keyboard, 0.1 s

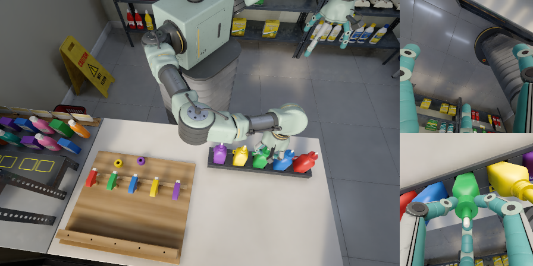R 258 719 313, 0 100 0, -58 -1 81, 28, tips 0 -22 145, 21 9 145, -18 12 145. L 425 463 630, 0 100 0, -69 0 -72, 142, tips 0 82 147, 71 -41 147, -71 -41 147. Base. Camera 879, -1 88 48, 100 1 0

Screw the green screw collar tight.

R> e7 x15 index -1 1 0
